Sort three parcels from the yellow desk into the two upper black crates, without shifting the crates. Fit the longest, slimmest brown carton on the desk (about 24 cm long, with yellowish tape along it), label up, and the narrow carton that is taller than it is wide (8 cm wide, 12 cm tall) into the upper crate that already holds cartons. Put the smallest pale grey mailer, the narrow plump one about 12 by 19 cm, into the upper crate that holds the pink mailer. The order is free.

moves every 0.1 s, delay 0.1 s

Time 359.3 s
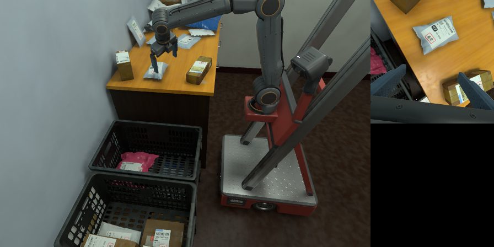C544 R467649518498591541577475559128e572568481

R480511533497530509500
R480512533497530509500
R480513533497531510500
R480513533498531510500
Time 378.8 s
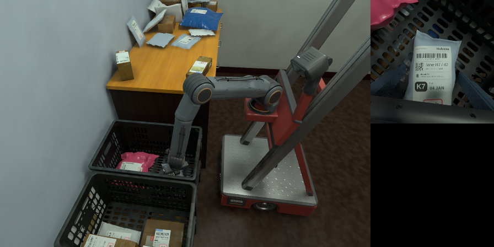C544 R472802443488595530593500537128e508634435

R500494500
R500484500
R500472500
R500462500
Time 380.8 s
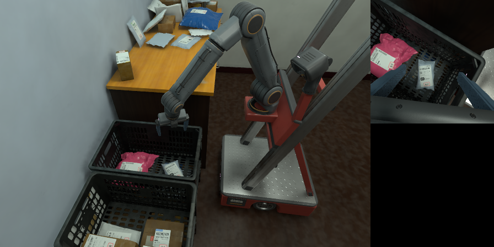C544 R477708455493595531598501521128e559573464

R514457534501510500500
R516460537501510499500
R517463539501509499500
R517465540501509500500
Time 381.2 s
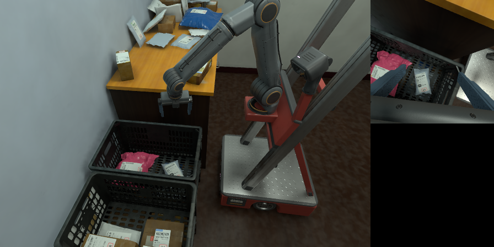C544 R483691470498595532600500506128e573568473

R518467542501510500500
R519469544501510499500
R519472545501510499500
R519474546501510500500
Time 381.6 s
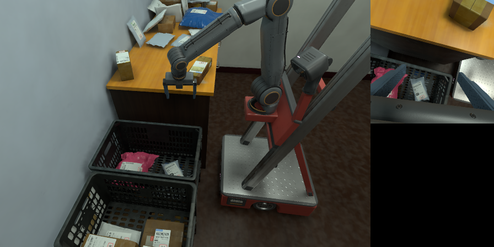C544 R490678485502595532600500494128e582566477

R520476548501510500500
R521477549502509499500
R520480549502509499500
R520482550501510500500
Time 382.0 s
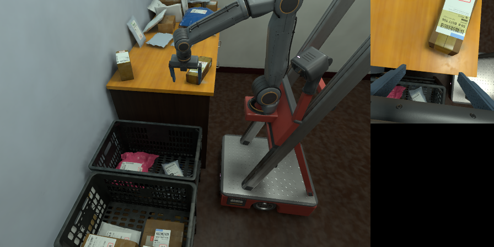C544 R499667508507594532598500479128e594565479

R521485551501510500500
R521487551502509499500
R520490550502508499500
R520493550501506500500
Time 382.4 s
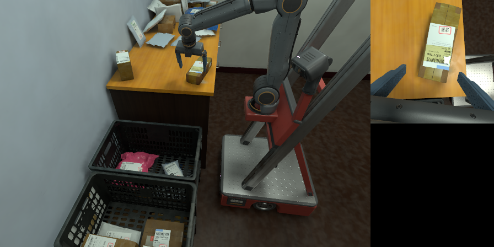C544 R508661529512594531594500465128e597565479

R517498541501503500500
R511503528
R505505515
hold
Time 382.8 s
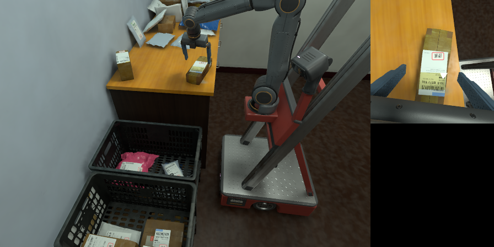C544 R514661544513594531592500461128e597565479

hold
hold
hold
R503512501500500500475
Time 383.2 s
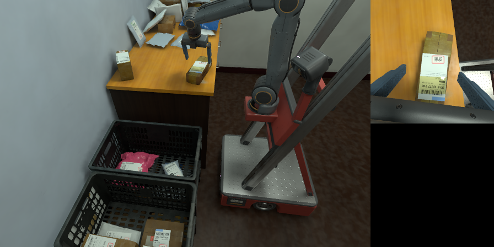C544 R514661544513594531592500461128e596565480

R506525502
R506533503
R505534504
R503531504
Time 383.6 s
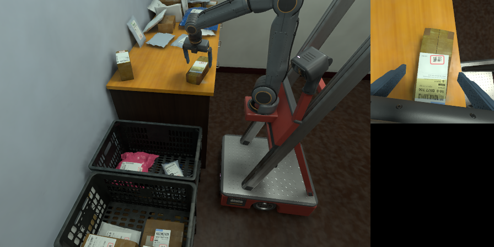C544 R516671545513594531592500461113e594565481

R502523504
R501513502
hold
hold
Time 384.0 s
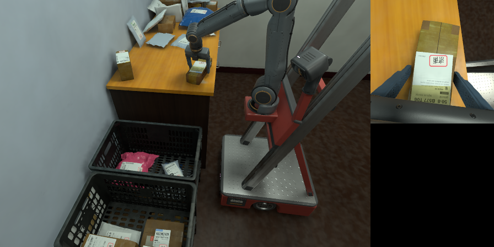C544 R517680547513594531592500461103e591565482

hold
R500500500500500500496
hold
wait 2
R500500500500500500496
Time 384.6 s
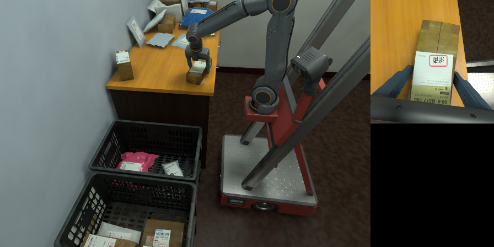C544 R517680547513594531592500461099e591565482

hold
R500500500500500500496
hold
R500499500500500500496
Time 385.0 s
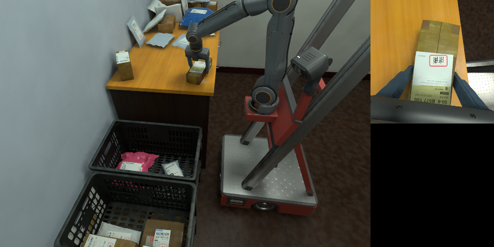C544 R517680547513594531592500461092e591565482

hold
R500500500500500500496
hold
R500500500500500500496
